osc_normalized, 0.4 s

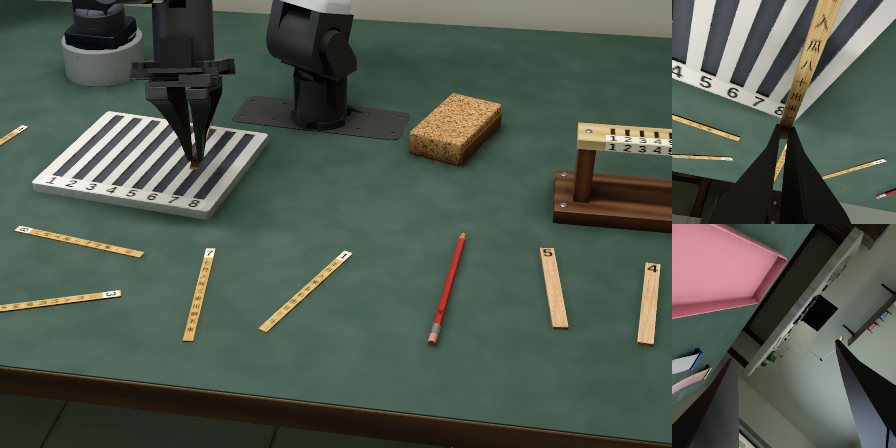R 269 -308 137, 92 9 -38, 19 76 63, 75. L 264 229 58, 37 10 -93, -24 97 1, 8. Camera 1158 627 591, -81 -23 -54, -26 96 -1

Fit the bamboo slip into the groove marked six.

[0.000, 0.000, 0.000, 0.000, 0.000, 0.000, -1.00, -0.004, -0.186, -0.071, 0.004, -0.001, -0.364, 0.91]
